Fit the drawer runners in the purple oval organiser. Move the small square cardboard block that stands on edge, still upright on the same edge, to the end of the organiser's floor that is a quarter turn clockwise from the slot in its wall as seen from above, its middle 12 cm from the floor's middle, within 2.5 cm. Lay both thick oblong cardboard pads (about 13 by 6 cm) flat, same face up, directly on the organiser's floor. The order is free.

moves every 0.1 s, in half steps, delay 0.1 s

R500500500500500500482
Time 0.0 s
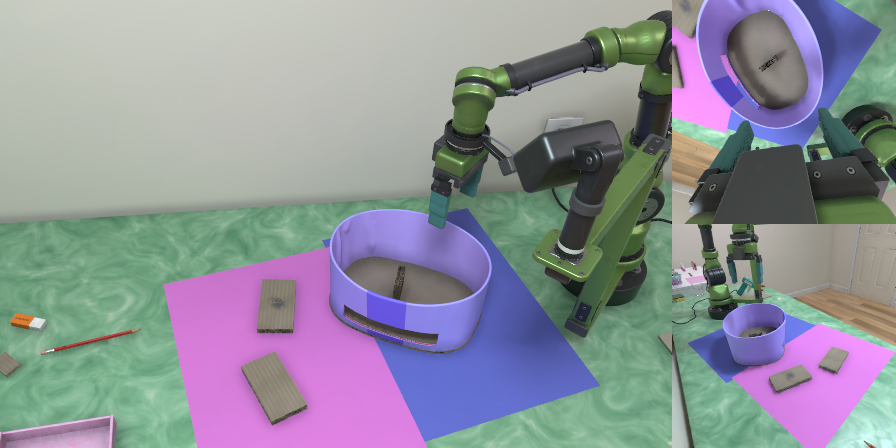C543 R552683459500600500561500579094e627614478

R496508500502498501500
R489522502503494503500
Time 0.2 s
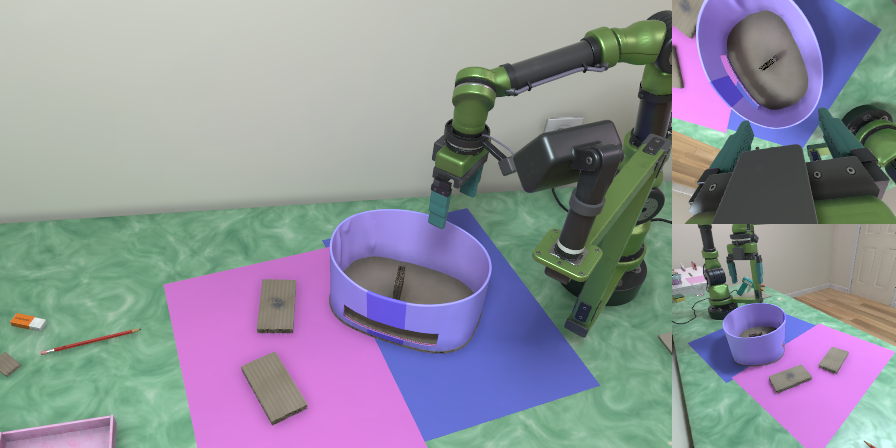C543 R552683459500600500561500579094e627614478

R481542506504488506500
R473560509505484508500
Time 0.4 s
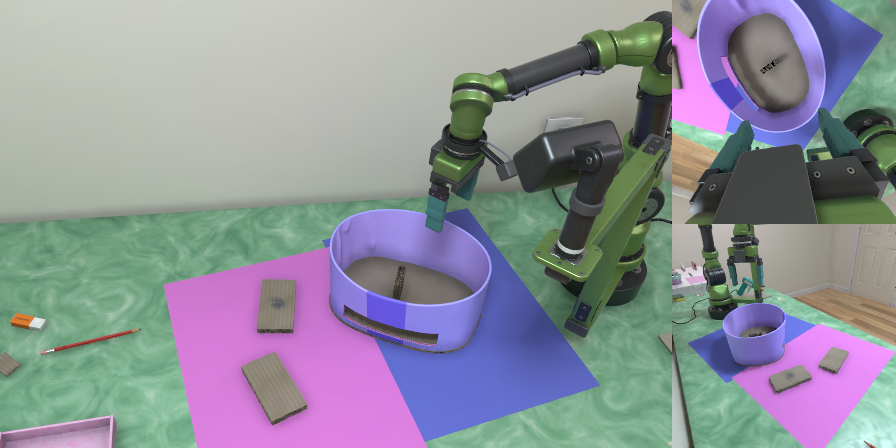C543 R550686460498600502559500581086e626614477

R467572509506478513500
R464580510507474515500
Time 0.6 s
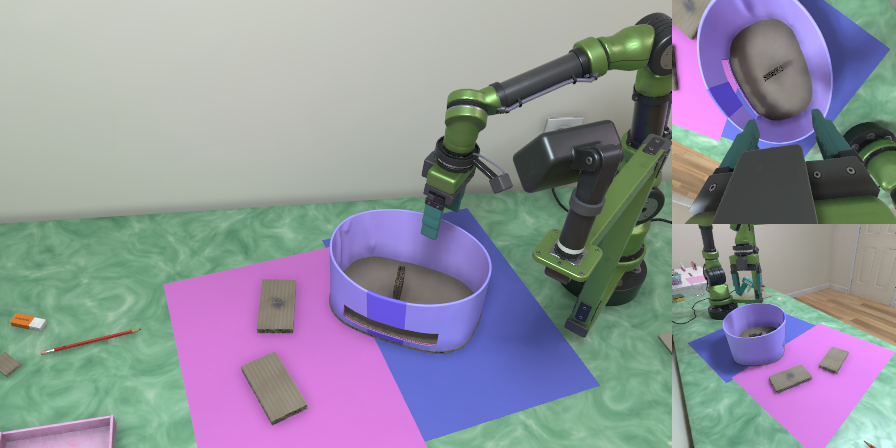C543 R547694461495600504553500585076e623615477

R462584510509474516500
R462584510507474515500
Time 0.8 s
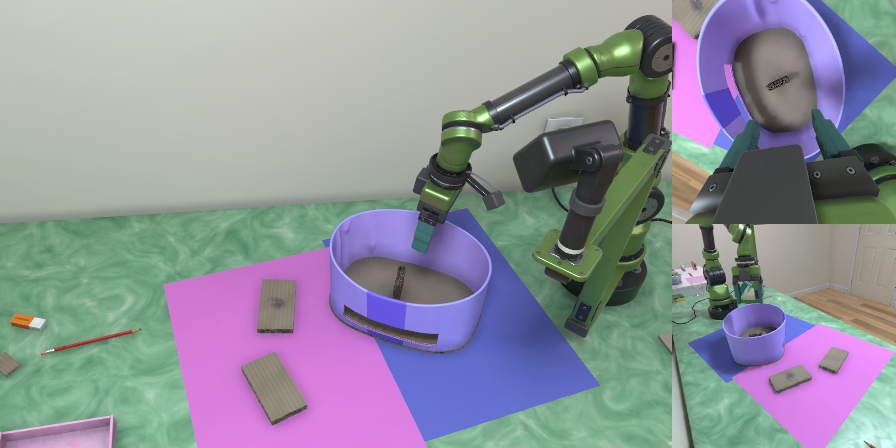C543 R543703462489599506544500590076e620615476

R465578508505476515500
R467572507503480514500
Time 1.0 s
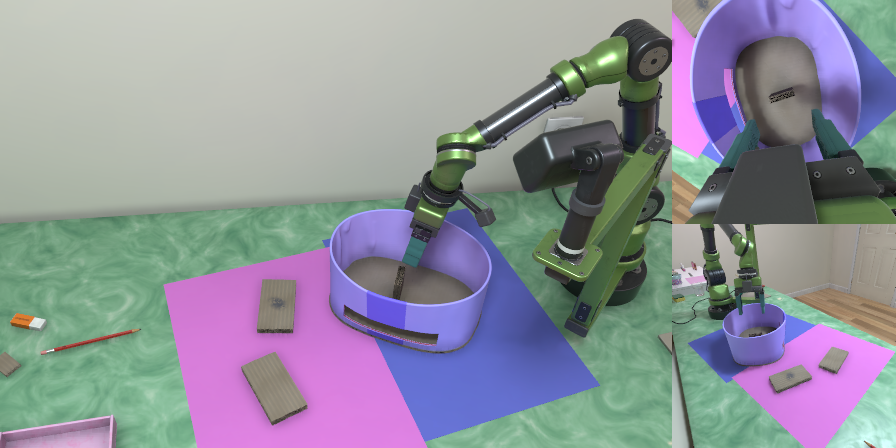C543 R539712463483598507535500594076e616617476

R475558505502486511500
R482538504502490507500
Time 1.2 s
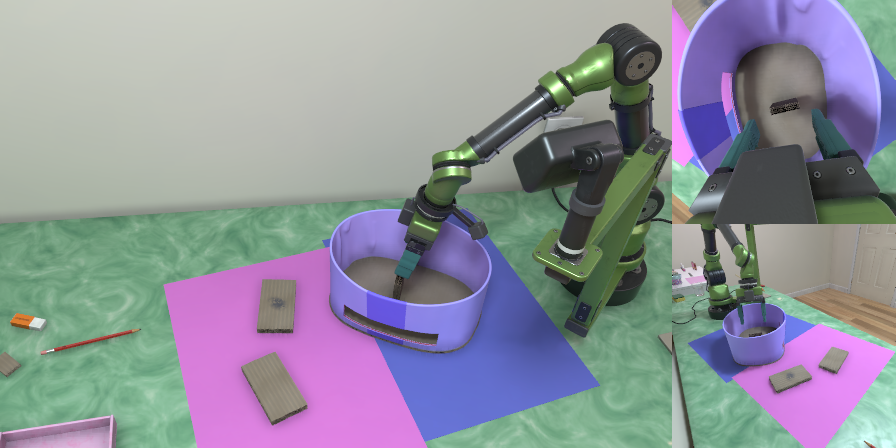C543 R536720463478597506529500596076e611618475

R490520503
R496508500501498503500
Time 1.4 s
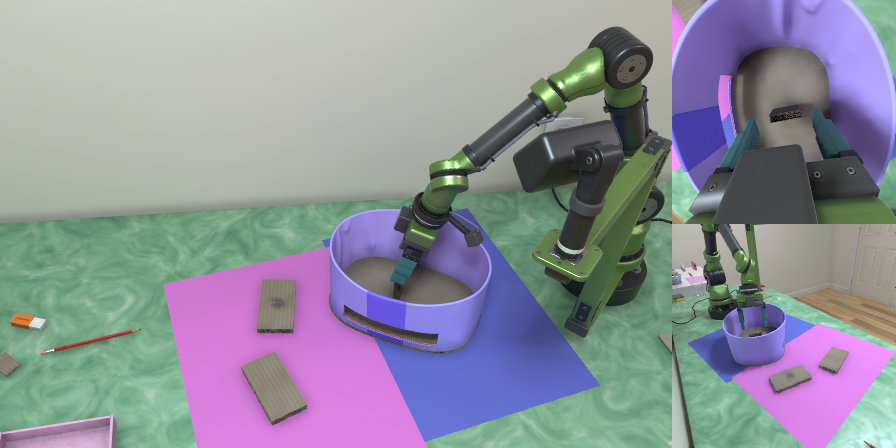C543 R534723464476597506526500597076e608619475

hold
hold
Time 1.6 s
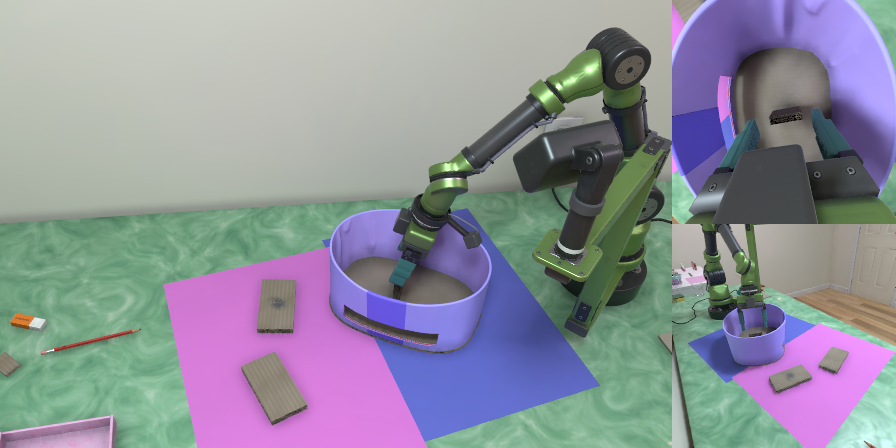C543 R534724464475597507525500597076e607620474

R500502500
R500514500
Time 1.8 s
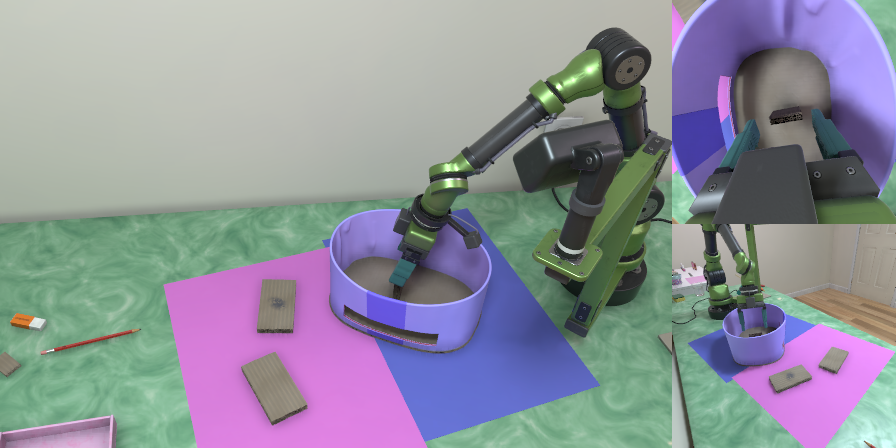C543 R534724464475596507525500597076e607620474

R502528501
R502536501500502500500
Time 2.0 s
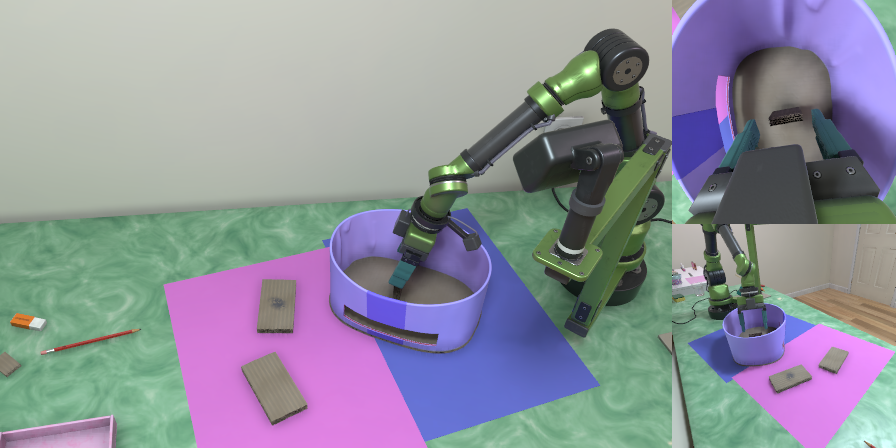C543 R534726464475597507525500597076e607620474

R500538500
R501534498
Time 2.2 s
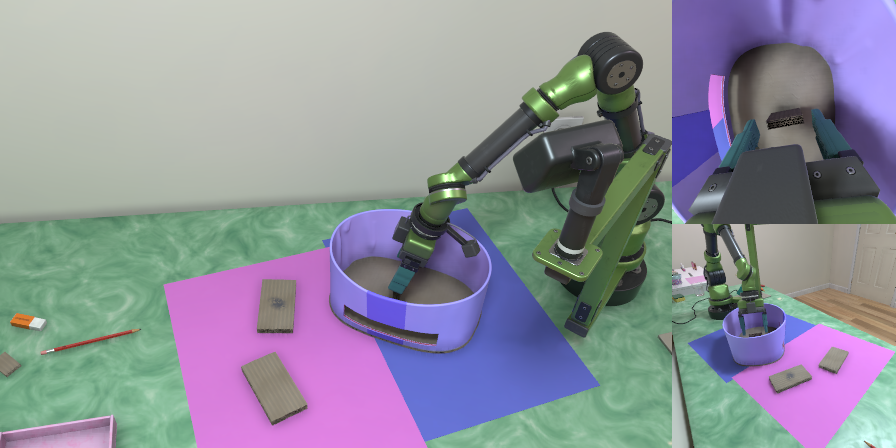C543 R534730464475597507526500596076e605621473

R502528501
R500516500
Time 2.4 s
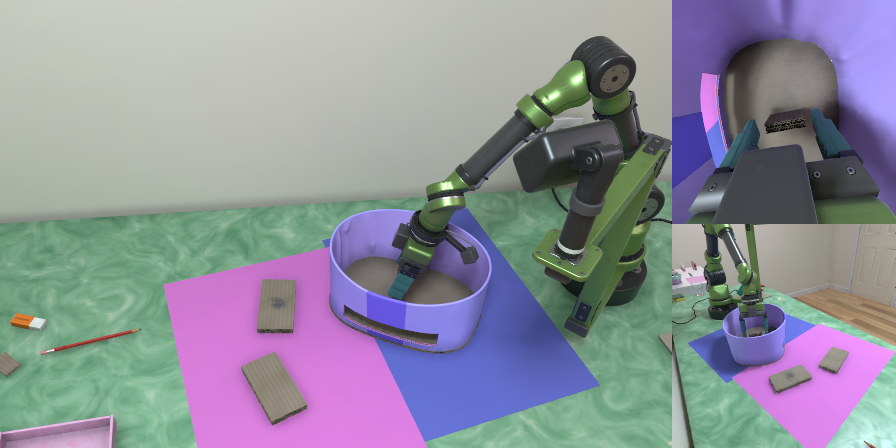C543 R534733464475597507526500596076e602622473

hold
R500500500
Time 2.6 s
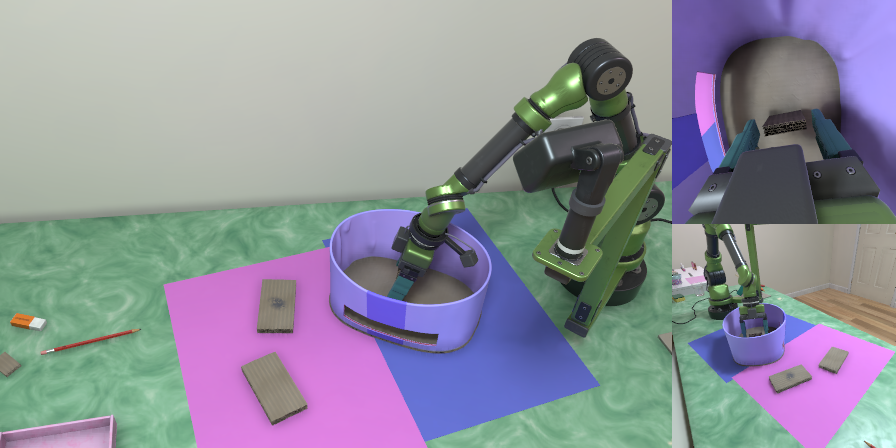C543 R534735464475597507526500596076e601623472

R502500501500500500476
hold
R500500500
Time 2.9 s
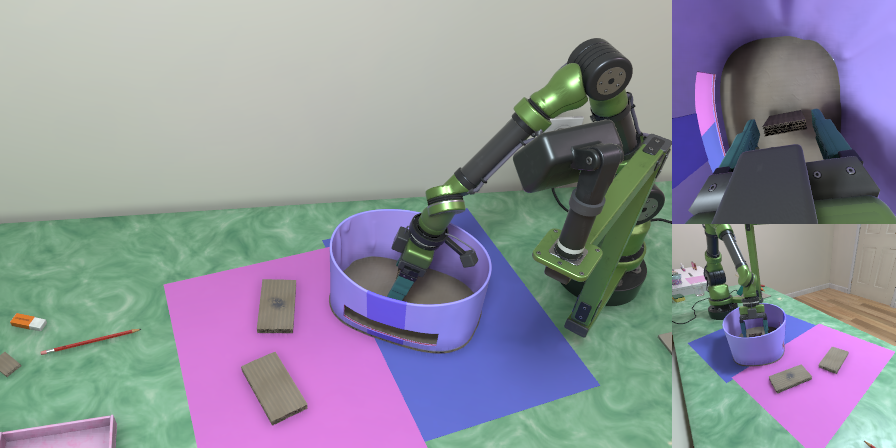C543 R534735464475596507526500596076e601623472

hold
hold
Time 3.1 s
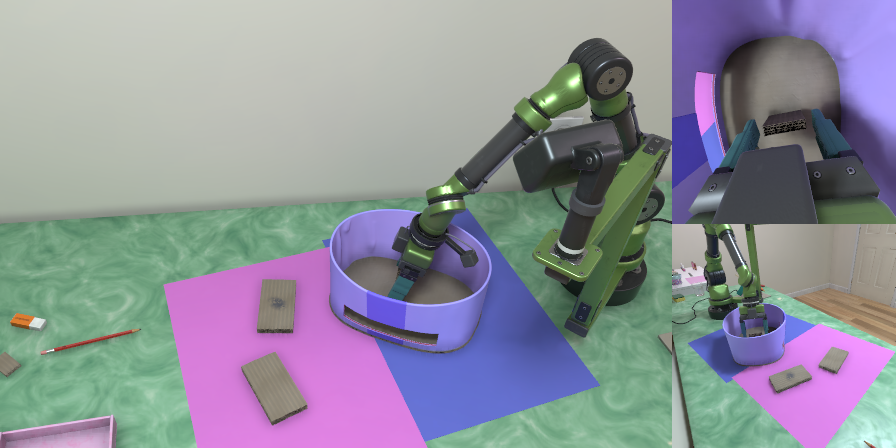C543 R534735464475596507526500596076e601623472

hold
hold
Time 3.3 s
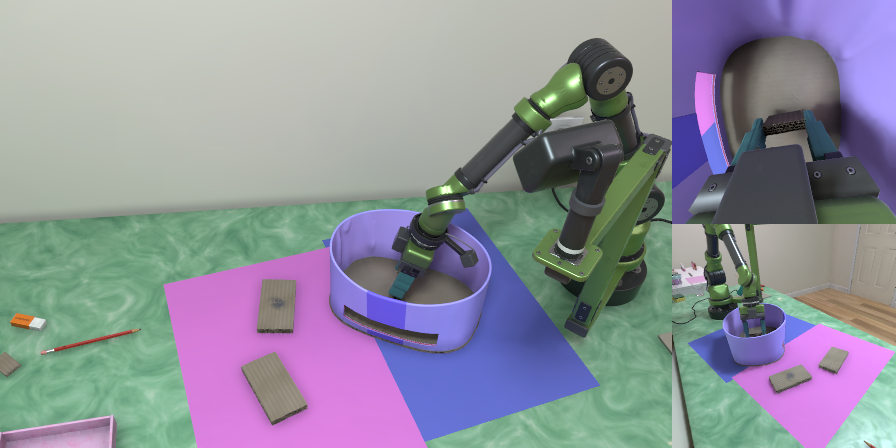C543 R534735464475596507526500596055e601623472

hold
R490490503500502500500
R478482507
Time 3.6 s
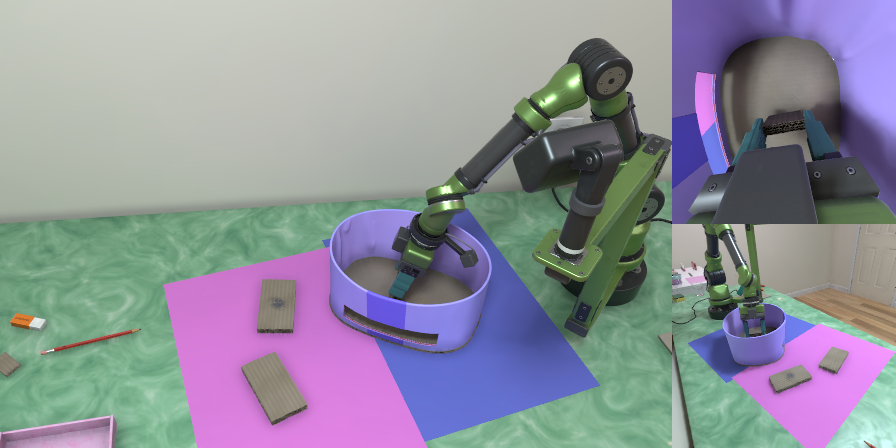C543 R534735464475596507526500596054e601623472

R459484513500504500500
R444492518500508500500
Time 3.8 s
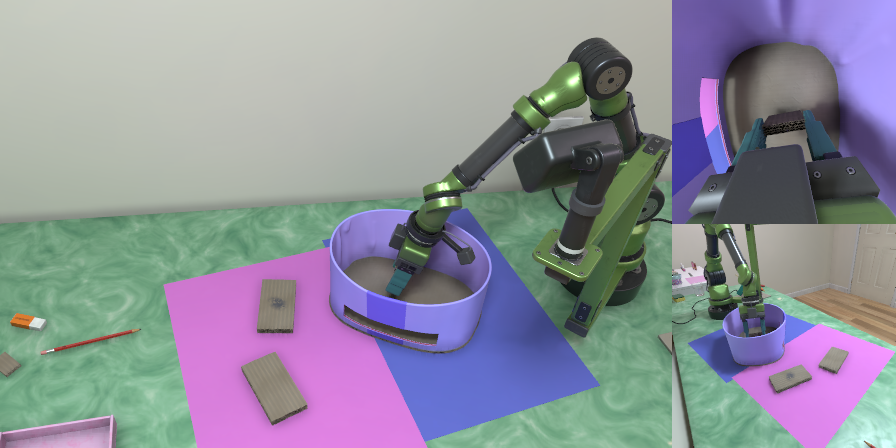C543 R532733464475596507527500596054e601623473

R437498519500508500500
R437502519500508500500
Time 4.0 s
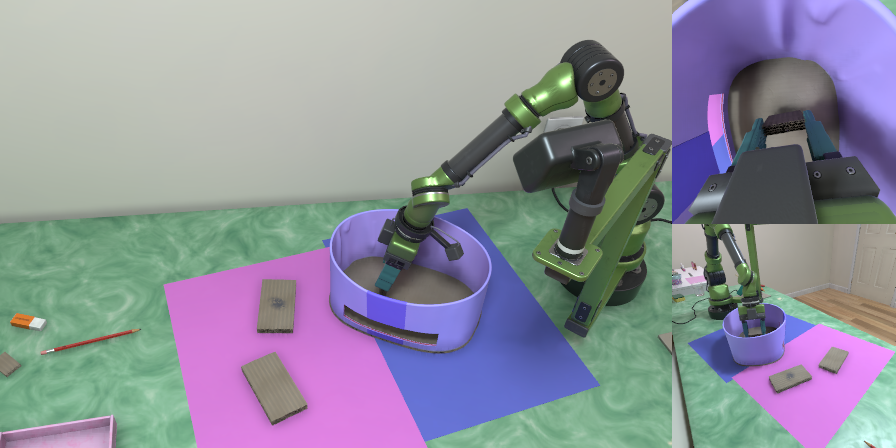C543 R526732466475597508530500595054e598625473

R438504518500508500500
R445506516500506500500
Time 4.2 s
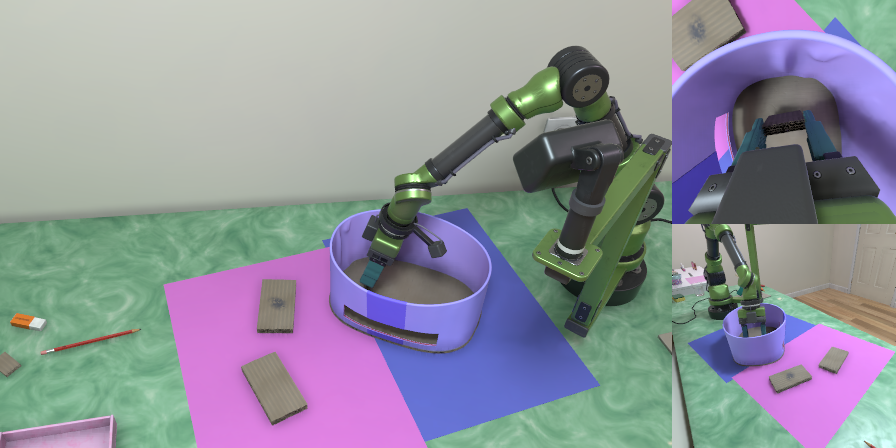C543 R519732468476597508533500595054e593628474

R464510512500504500500
R483514505499502502513
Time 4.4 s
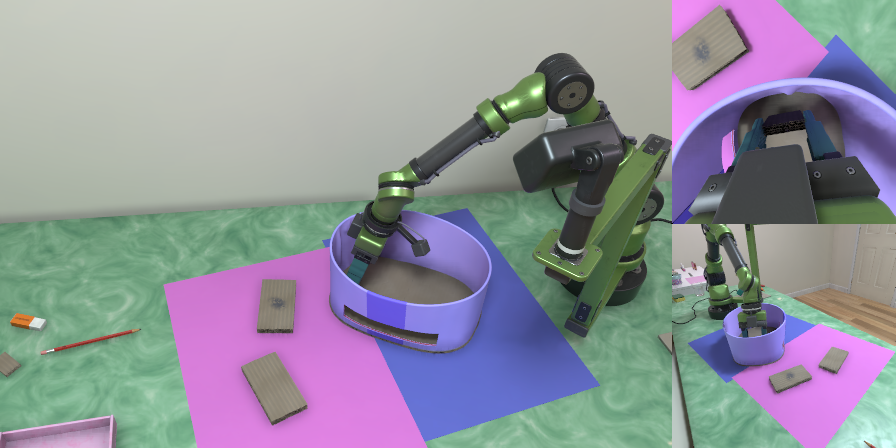C543 R513733470476597509535500594054e589631474

R495510502
hold
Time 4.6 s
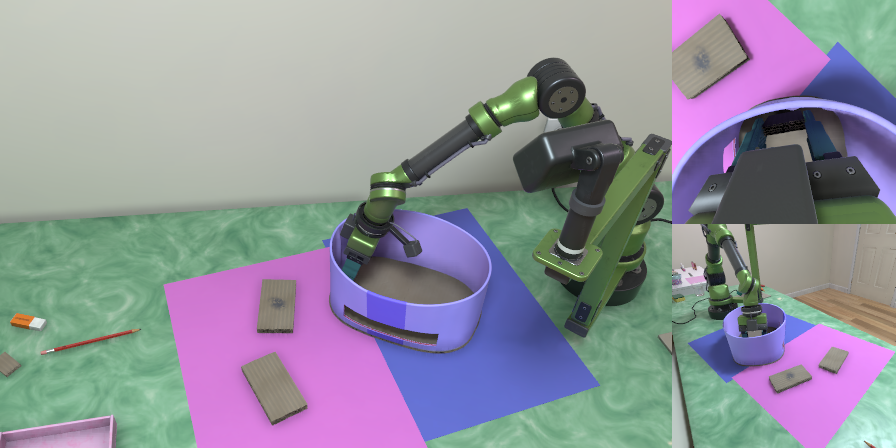C543 R511734471476597509536500593054e587633474

R500500500
hold
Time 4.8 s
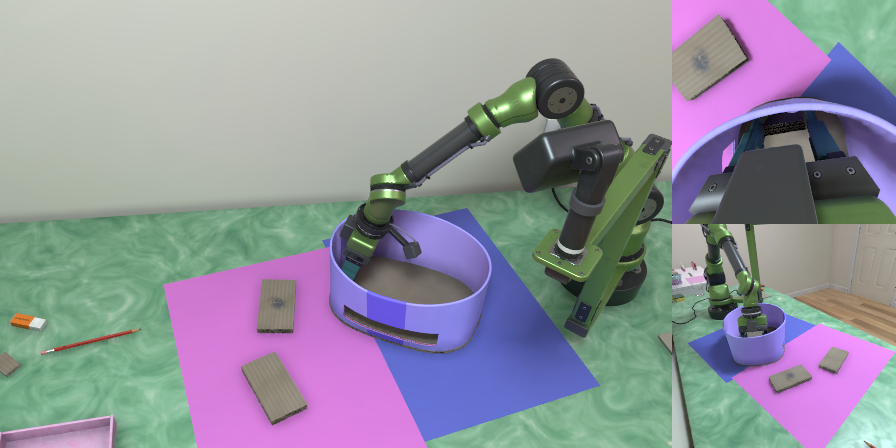C543 R511735471476597509536500593067e587633474

hold
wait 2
R500474500
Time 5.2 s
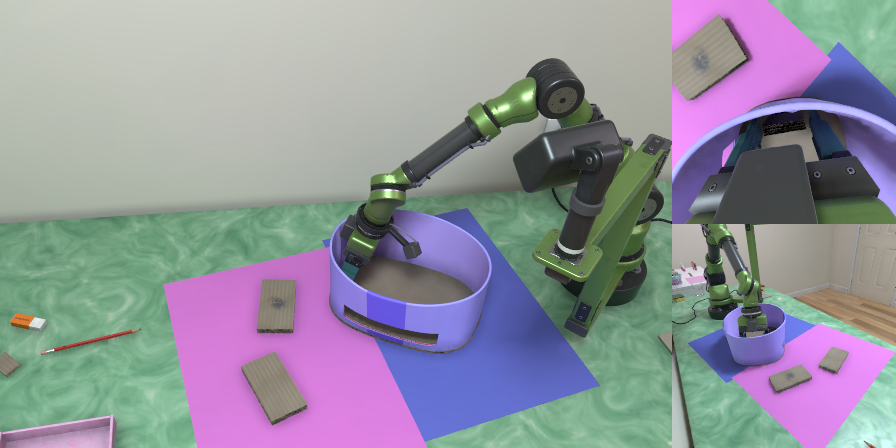C543 R511735471476597509536500593067e587633474

R500446500
R503422503496504500500
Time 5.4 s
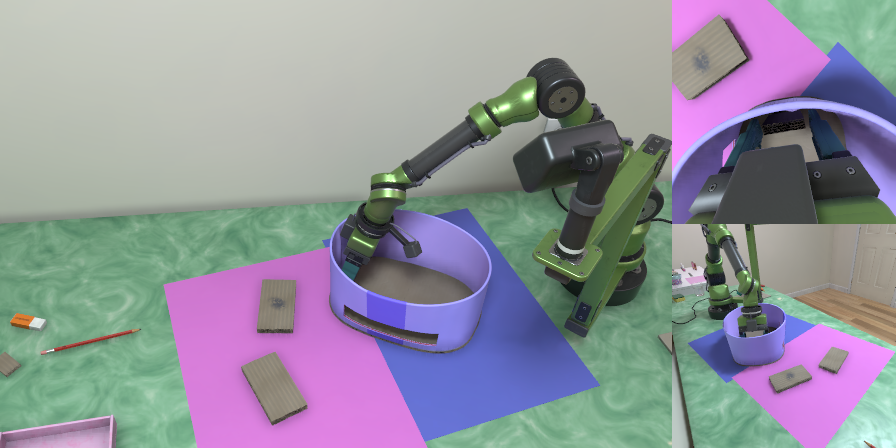C543 R511733471476597509536500593067e588632474

R506408507489506500521
R501398498482508502500
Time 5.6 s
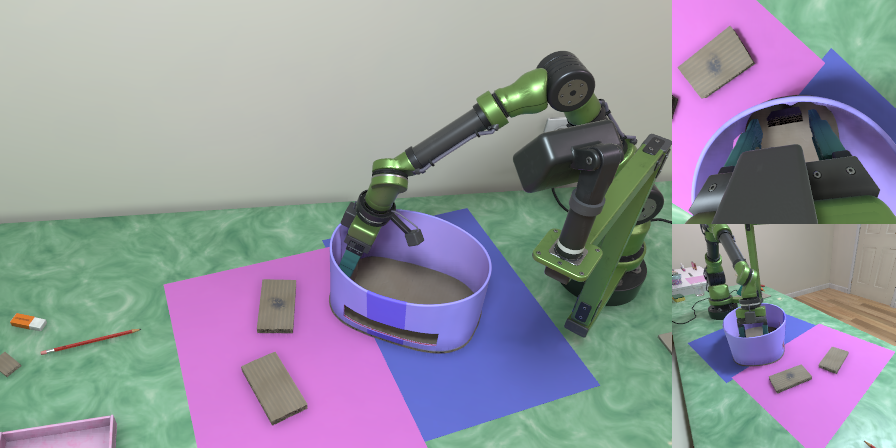C543 R511724471475597508537502593067e591629475

R491400484478512502500
R476420461473514503500
